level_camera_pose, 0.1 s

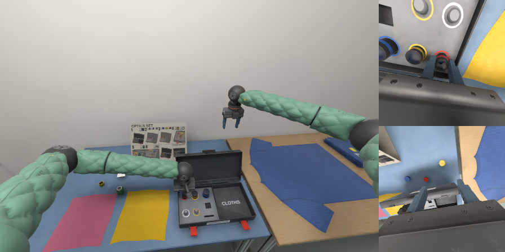R 251 482 718, 0 100 0, 100 0 10, 69. L -28 776 452, 0 100 1, -99 1 -11, 29. Base. Camera 835, 0 56 83, 100 0 0
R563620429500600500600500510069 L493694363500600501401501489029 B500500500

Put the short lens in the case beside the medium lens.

R563620430 L493696363500600501401501490018
